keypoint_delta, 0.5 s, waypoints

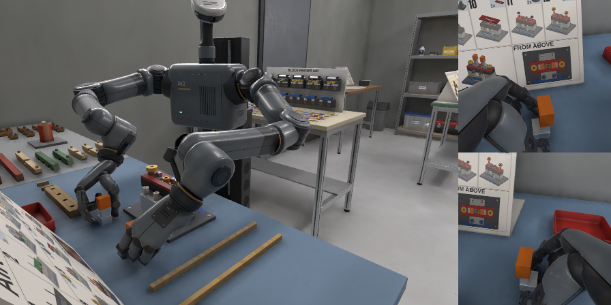R -304 358 626, 34 86 -37, -81 8 -57, 20, tips 17 21 124, 26 71 125, 6 44 75, -13 40 66. L -176 358 495, -38 86 34, 54 -9 84, 20, tips 16 -21 123, 26 -72 125, 6 -44 75, -13 -41 66. Base. Camera 375, 0 30 95, 100 0 0

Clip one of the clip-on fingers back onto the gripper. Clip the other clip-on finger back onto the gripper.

R500498500494501495510500508t500508500i500493500m500500500r500501499 L499499501496501491508500508t500494500i499509500m500500500r500500500 B500500500
